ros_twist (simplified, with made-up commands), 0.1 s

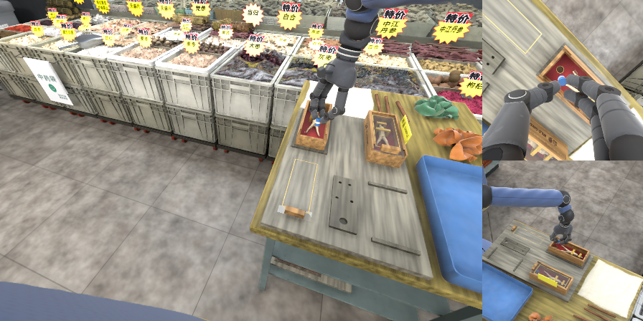R 798 163 123, -15 8 -99, 60 80 -3, 7, tips 0 -15 176, 15 16 178, -15 13 177. Base. Camera 126 43 521, 60 40 -69, 55 -84 0

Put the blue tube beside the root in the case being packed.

twist: {linear: {x: -0.031, y: 0.014, z: -0.050}, angular: {x: 0.00, y: 0.00, z: 0.00}}
gripper: {position: 0.000}
thumb: {thumb_x: 0.000, thumb_y: 0.000, thumb_z: 0.000}
index: {index_x: 0.000, index_y: 0.000, index_z: 0.000}
middle: {middle_x: 0.000, middle_y: 0.000, middle_z: 0.000}
cmd_vel: {linear: {x: 0.000, y: 0.000}, angular: {z: 0.00}}
